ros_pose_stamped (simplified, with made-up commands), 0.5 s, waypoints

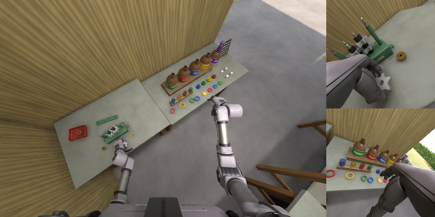R 514 -351 219, 0 0 -100, 100 0 0, 96, tips 15 -12 123, 26 105 124, 5 106 125, -16 106 122, -40 102 103. L 264 319 16, 0 0 -100, -82 -57 0, 40, tips 15 -20 124, 23 -75 125, 5 -76 125, -13 -71 122, -33 -72 109. Base. Camera 216 0 954, 36 0 -93, 0 -100 0
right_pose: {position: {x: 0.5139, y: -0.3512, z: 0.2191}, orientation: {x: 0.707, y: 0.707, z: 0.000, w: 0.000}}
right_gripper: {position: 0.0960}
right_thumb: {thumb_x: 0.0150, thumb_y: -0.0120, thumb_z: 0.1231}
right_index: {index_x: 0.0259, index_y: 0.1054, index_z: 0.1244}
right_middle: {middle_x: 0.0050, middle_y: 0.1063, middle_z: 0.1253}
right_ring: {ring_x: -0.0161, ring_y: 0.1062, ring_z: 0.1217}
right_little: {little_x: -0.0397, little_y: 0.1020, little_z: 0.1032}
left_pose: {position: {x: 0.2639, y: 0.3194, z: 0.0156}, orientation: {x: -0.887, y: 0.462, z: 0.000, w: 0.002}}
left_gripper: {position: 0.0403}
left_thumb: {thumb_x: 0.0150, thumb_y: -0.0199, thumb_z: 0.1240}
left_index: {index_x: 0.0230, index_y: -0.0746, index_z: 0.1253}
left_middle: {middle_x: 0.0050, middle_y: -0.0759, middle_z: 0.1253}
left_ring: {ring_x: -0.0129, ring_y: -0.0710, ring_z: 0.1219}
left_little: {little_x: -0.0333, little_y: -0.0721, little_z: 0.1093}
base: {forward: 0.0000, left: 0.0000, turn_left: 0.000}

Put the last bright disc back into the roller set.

right_pose: {position: {x: 0.5140, y: -0.3512, z: 0.2192}, orientation: {x: 0.707, y: 0.707, z: 0.000, w: 0.000}}
left_pose: {position: {x: 0.2668, y: 0.3225, z: 0.0642}, orientation: {x: -0.887, y: 0.462, z: 0.000, w: 0.001}}
left_gripper: {position: 0.0247}
left_thumb: {thumb_x: 0.0158, thumb_y: -0.0349, thumb_z: 0.1212}
left_index: {index_x: 0.0220, index_y: -0.0657, index_z: 0.1243}
left_middle: {middle_x: 0.0050, middle_y: -0.0679, middle_z: 0.1234}
left_ring: {ring_x: -0.0129, ring_y: -0.0690, ring_z: 0.1219}
left_little: {little_x: -0.0323, little_y: -0.0691, little_z: 0.1093}
base: {forward: 0.0000, left: 0.0001, turn_left: 0.000}
